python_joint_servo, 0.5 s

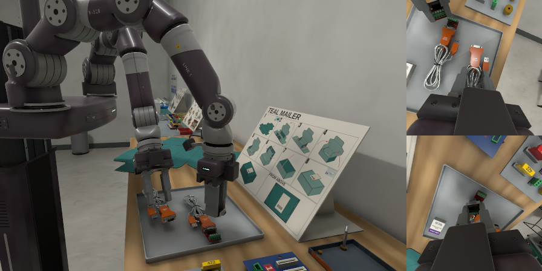R joints 15 50 21 75 -1 34 17, 507 -313 72, 0 0 -100, -53 -85 0, 25. L joints -52 52 23 85 -27 -13 17, 367 -247 57, 24 -48 -85, -90 -44 0, 35. Torso joints 780. Base. Camera 464 -812 355, 2 97 -22, 100 -2 3
right.servo_j([0.266, 0.871, 0.373, 1.311, -0.010, 0.586, 0.297])
right.gripper.move(0.025)
left.servo_j([-0.914, 0.907, 0.398, 1.485, -0.473, -0.229, 0.293])
left.gripper.move(0.035)
torso.move(0.780)
base.move(0.000, 0.000, 0.000)

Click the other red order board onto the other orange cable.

right.servo_j([0.297, 0.817, 0.410, 1.379, -0.014, 0.540, -0.458])
right.gripper.move(0.015)
left.servo_j([-0.913, 0.907, 0.397, 1.485, -0.474, -0.229, 0.294])
left.gripper.move(0.029)
